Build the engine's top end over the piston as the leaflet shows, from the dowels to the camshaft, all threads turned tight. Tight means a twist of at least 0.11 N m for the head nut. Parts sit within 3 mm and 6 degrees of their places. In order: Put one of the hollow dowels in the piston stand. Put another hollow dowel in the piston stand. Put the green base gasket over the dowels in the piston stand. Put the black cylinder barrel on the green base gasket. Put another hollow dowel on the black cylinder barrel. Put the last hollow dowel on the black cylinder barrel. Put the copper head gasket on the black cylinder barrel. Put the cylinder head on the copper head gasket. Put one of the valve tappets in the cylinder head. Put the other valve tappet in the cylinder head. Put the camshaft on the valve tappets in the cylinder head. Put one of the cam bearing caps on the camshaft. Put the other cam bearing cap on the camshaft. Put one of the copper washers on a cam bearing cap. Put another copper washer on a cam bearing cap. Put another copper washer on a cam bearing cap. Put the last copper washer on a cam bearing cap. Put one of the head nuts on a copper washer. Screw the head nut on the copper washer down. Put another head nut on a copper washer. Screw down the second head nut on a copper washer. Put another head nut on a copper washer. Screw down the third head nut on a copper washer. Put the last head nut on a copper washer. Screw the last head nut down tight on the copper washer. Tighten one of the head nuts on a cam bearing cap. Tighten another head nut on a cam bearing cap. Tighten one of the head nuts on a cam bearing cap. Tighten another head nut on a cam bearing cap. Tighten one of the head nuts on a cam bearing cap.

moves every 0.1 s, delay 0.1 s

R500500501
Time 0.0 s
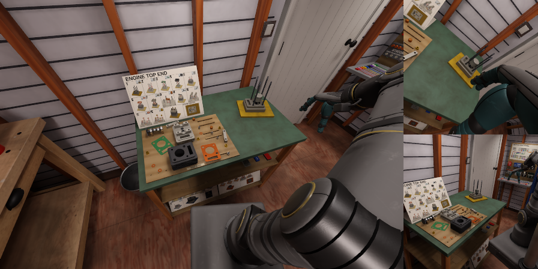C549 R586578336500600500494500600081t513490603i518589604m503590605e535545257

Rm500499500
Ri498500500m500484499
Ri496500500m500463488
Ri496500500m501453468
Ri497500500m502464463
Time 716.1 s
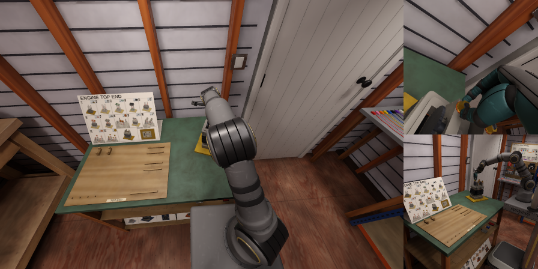C549 R518628394499600500540500592000t508531603i514549606m506538553e518557293

hold
Rt512528486
hold
R503499498499501500500
hold
Rt513528486i505472484
hold
R501499499500500500500
Rt514529485
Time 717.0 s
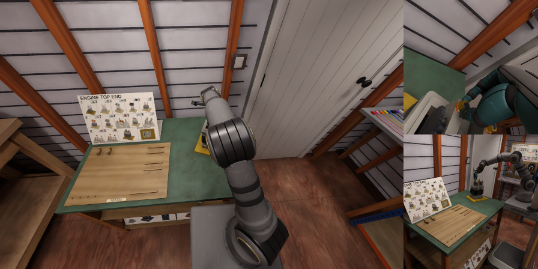C549 R518628394499600500541500591000t508530604i514548605m506538552e517557294

hold
hold
R501499500500500500500
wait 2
Rt515529485i505473485
Rt514528486
Rt508514495i501487495
Rt500501500i501500500
Rt500499500i500501500
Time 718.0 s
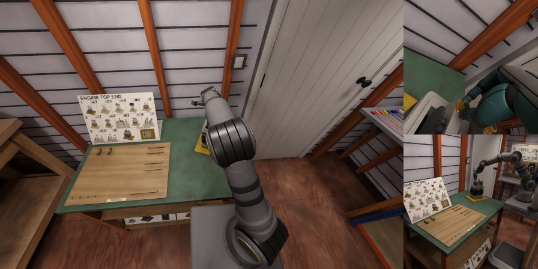C549 R516631396499600500541500591002t509529604i514549605m506538552e515561296

Rt500499500i501501500
Rt501498499i500501499
Rt501497500i500502500
Rt502491500i499509500m500499504
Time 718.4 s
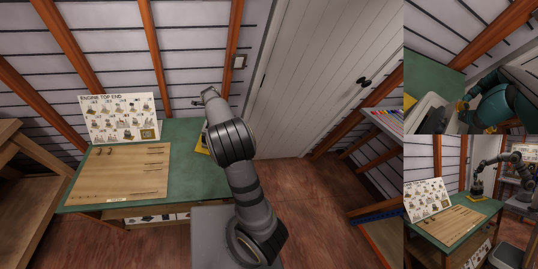C549 R516631396499600500541500591005t509527604i514551605m506538552e515561296

Rt503493501m500498506
Ri499505500m500499507
Rt502499500m500500505
Rm500500504
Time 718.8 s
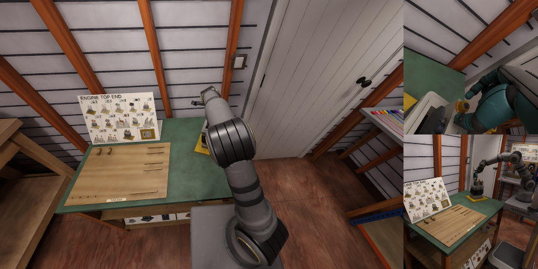C549 R516631396499600500541500591015t511520605i513559606m506536559e515561296

Rt501500500
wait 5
R502501499499496500500
R503502499499491499500
R503502499499484499500
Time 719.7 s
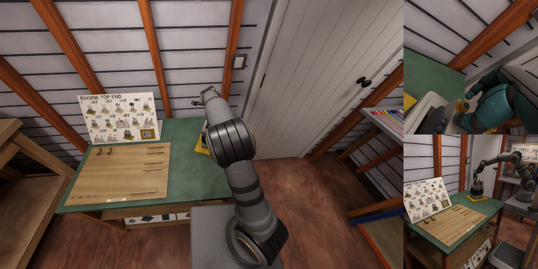C549 R516631396500600500540500591015t512520604i513559606m506536562e515561296

R502501500500478499500
R501500500500476500500
R501500500500477500500
R501500501500481501500
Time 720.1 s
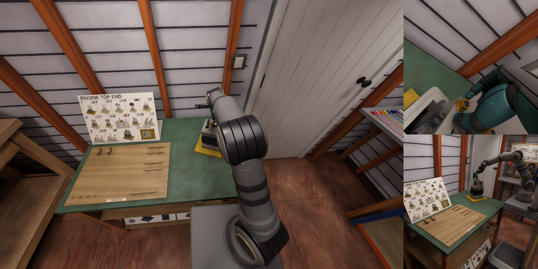C549 R518629394501600499518501598015t513520604i513559606m506536562e523555294

R501500501500486500500
R501500500500492500500
hold
hold
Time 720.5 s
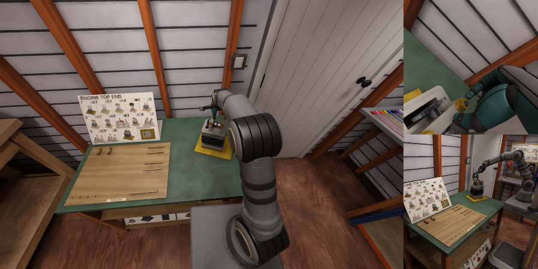C549 R517632396501600499500501600015t513520604i513559606m506536562e526557297

hold
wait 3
R500499501500500501500
R500499502t500502500i500496500
Rt500505500i500494500
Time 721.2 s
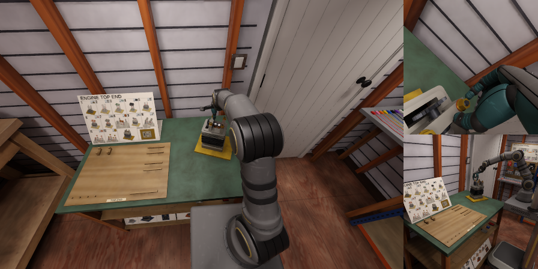C549 R517632396500600499499501600015t513520604i513559606m506536562e527557297

Ri500494500
Rt500504500i500494500
Rt500504500i500494500
Rt500504500i501494500
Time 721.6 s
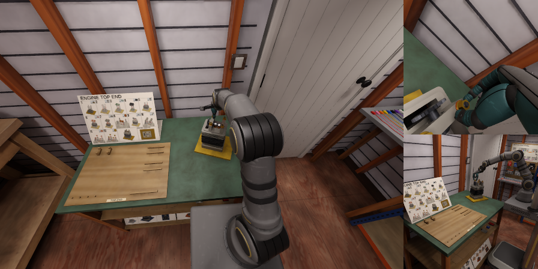C549 R517632396500600499499501600006t513525604i513552606m506536562e527557297

Rt500504500i500498499
Rt500505499i501492498
Rt501516494i503481492m500500499
Rt503526488i506472486m500500497
R500500500500501501500t503528486i506470483
R500500500500507501500t503529486i506470483m500500497
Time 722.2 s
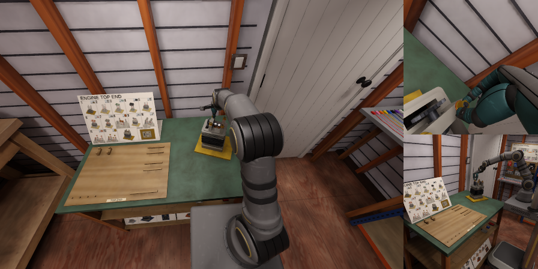C549 R517631396500600499499501600001t513529604i513548606m506536561e527557297

R501500500500514500500m500500497
R501500499500519500500t504528486
R501500499500520500500m500500497
R501500499500521500500
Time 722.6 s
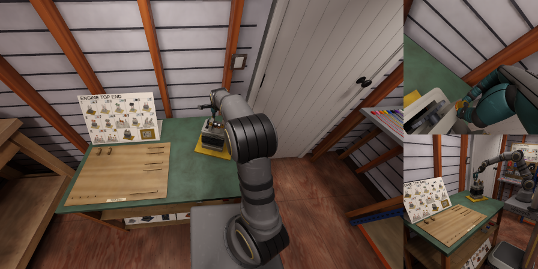C549 R517631396500600500512500599001t512529604i514548606m506537557e523558297

R501500499500521500500
R501500499500521500500t507528486m500500498
R502500498500521500500
R502500498500521499500
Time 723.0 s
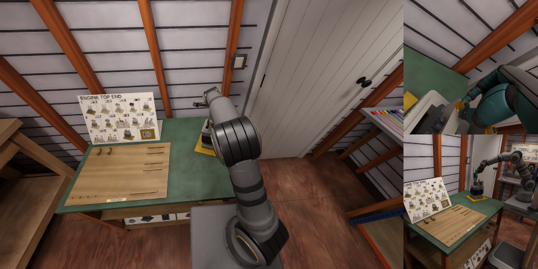C549 R518628394499600500535500594000t509530604i514548606m506537555e519557294

R502500498499522499500t510528486m500501499
R502500498499522500500
R502500497499521500500t512528486i505472484
R502500497500514500500
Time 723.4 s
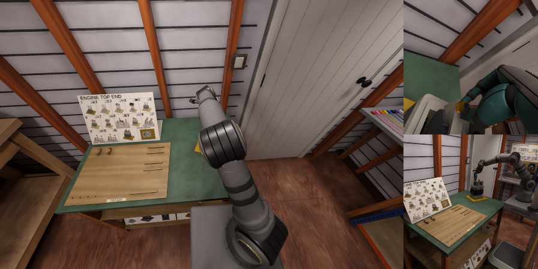C549 R518628394500600501558500581000t507530603i515547605m506537553e513560295

Rt515528486
R502500497499502500500
hold
Rt516528485
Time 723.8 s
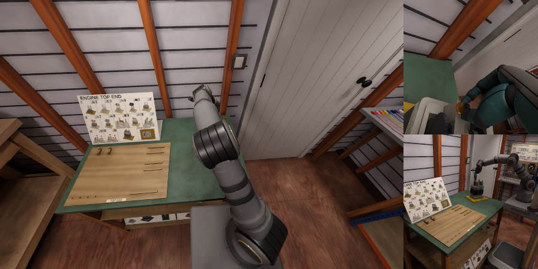C549 R518628394500600501567499574000t506530603i515547605m506538553e511562296

hold
hold
Rt516529485
hold
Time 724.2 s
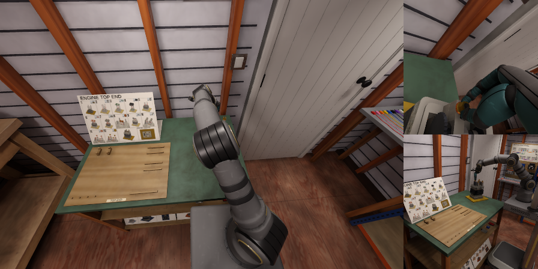C549 R517631396500600501568500573000t507530603i515547605m506538553e509566298

hold
R501499499500500500500t516529484
hold
hold
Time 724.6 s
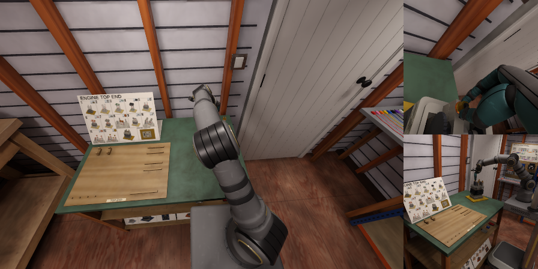C549 R517631396500600501568499573001t509529604i514547605m506538553e508566298

hold
R501499500500500500500t516530484i506473485
hold
hold
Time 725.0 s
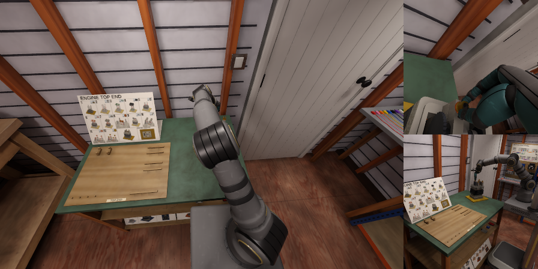C549 R517631396500600501568499573001t510528604i514547605m506538553e508566298

hold
R501499500500500500500i506474486
hold
hold
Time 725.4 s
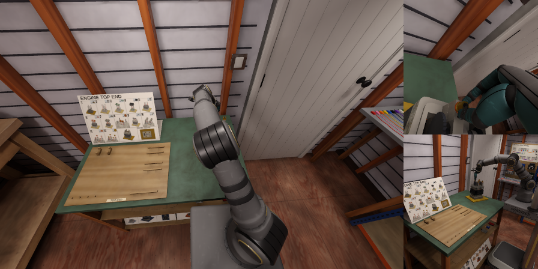C549 R517631396500600501567499574002t511528604i513547605m506538553e508566299

hold
Rt511526489i504478490
Rt505510497i501491497
Rt500499500i499500500
R501500500t500499500i499501500
Rt501499500i500502500
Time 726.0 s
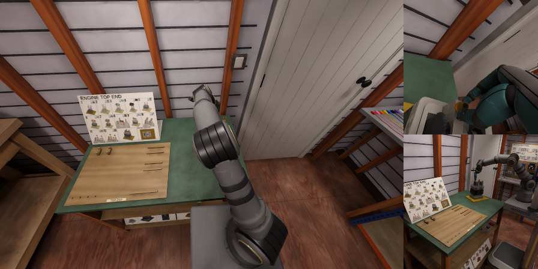C549 R517631397500600501567499574004t510526604i513548606m506538553e508566299

Rt501499499i500502499
Rt501496499i499505499m500500501
Rt502492500i500510499m500498503
Rt502494501i500508500m500499506
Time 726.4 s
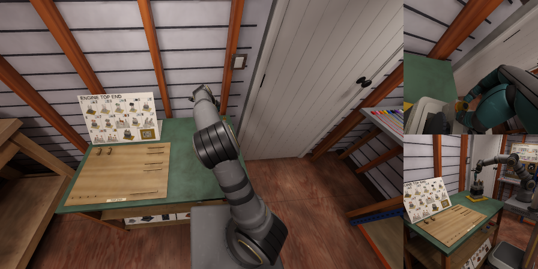C549 R517631396500600501568499574009t511523604i513552605m506537553e508566299

Rt501498501m499500504
Rm499500505
Rm500500504
hold
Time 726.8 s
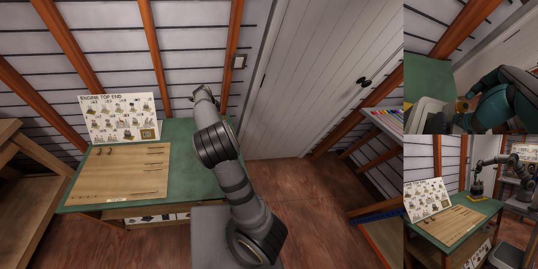C549 R517631396501600501568499574016t512520605i513559605m505536559e508566299

hold
Rm500500501
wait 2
R500500499498496501500
R499501498497490501500
R499501499498482501500
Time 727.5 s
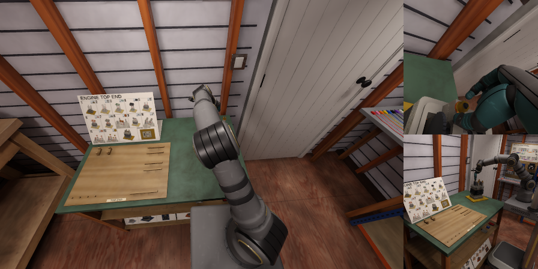C549 R517631396500600501567499574015t513520605i513559605m506536562e509566299

R499501499499476501500
R500500500499470501500
R501500500499465500500
R501500501500462500500
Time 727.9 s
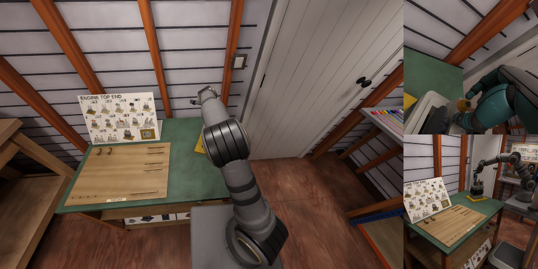C549 R517629394499600498545502589015t513520605i513559605m506536562e516558295

R501500500500461500500
R501500500500461500500
R501500500500461500500
R501500501500462501500
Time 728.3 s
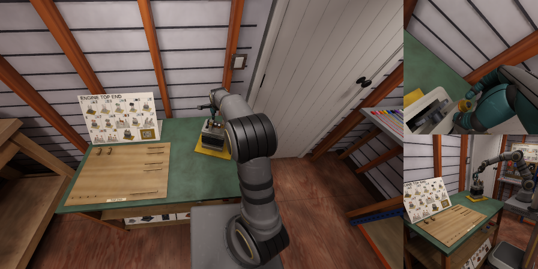C549 R516632396501600498501502600015t513520605i513559605m506536562e526558297

R501500501500463501500
R501500501500466501500
R500500500500471501500
R500499500500477501500
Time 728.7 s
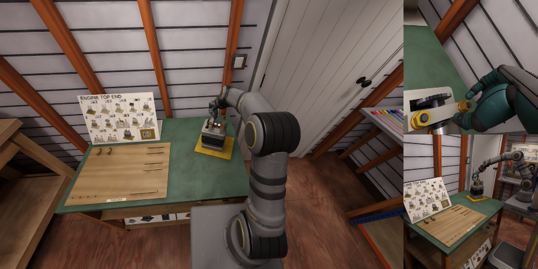C549 R516632396502600498458502591015t513520605i513559605m506536562e537559301

R500499500500484501500
R501499500500491500500
R501500500500496500500
hold
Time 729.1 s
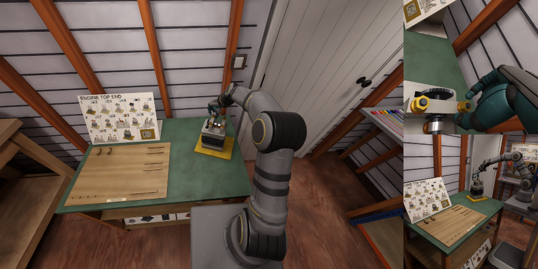C549 R516632396501600499439502579015t513520605i513559605m506536562e541561303

hold
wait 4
R502500501501500501500
R503499501t500503500i500498500
R503499501501500501500t500505500i500496500
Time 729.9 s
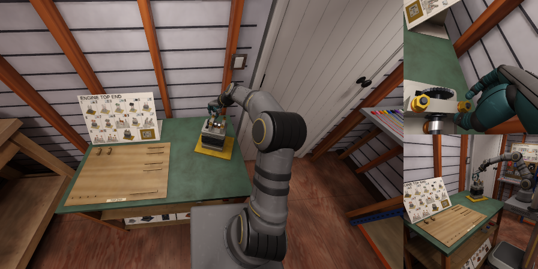C549 R516632396501600499438502578015t513520605i513559605m506536562e542561304

Rt500505500
R500500500t500505500i500496500
Rt500505500i500496500
Rt500505500i500496500
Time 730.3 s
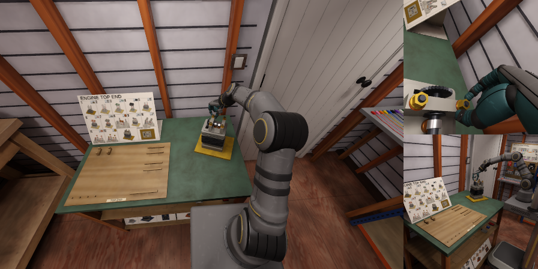C549 R517632396500600500438500578008t513525605i513555605m506536562e542561303

Rt500505500i500495500
Rt500500499i500495500
Rt500506498i500495499
Rt501509497i501494497m500500499
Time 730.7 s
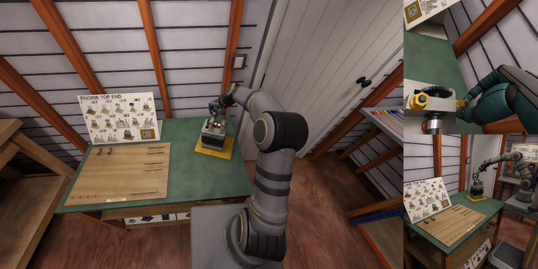C549 R517632396500600500438500578003t513528605i513551606m505536562e542561303

R501500500500501500500t501510498i501493498m500500498
R501500500500507500500t501510497i501493497
R501500500500513500500t501511497i502491497m500500498
R500500500500518500500t501512497i502490497m500500498
R501500500500520500500t501512496i501489497
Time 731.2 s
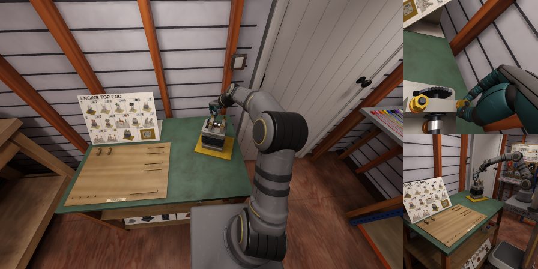C549 R517632396500600500443500582001t513530605i513551605m506536560e541560302

R501500500500520500500t502513495i501488496m500500498
R501500500500520500500t503514495i502487495
R501500500500520500500t504515495i502486495
R502500500500519500500t505516494i503485494m500500499
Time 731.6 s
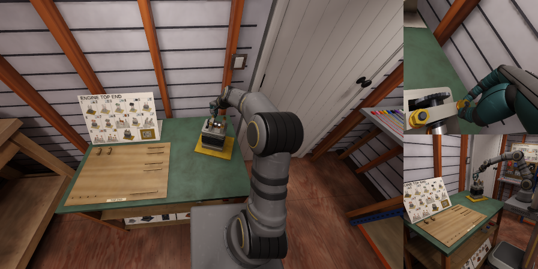C549 R517632396500600500464500593001t510530604i513550605m506536558e536558300

R502500500500514500500t506517494
Rt507518493i503483493m500501499
Rt507519493
Rt508520492i501482492m500500499
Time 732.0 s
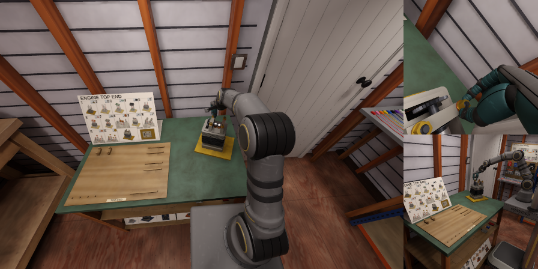C549 R518629394500600500481500598000t509531604i516550605m506537557e534554296

Rt508521491i500481491m500500499
Rt508521491i499480490
Rt508522490i499479489m500500499
Rt509523489i500478489m500500499
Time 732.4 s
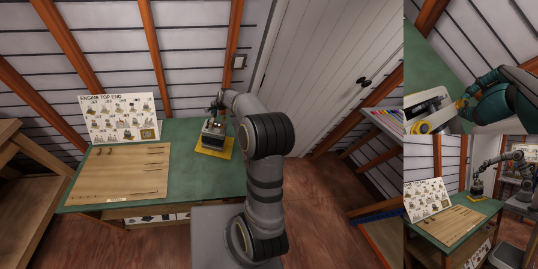C549 R517632396500600500482500598000t511531604i518549605m506537556e532557298

Rt510525489
Rt511526488i504477489m500500499
Rt512527487
Rt512528486i505476488
Rt512529485i505475487m500501499
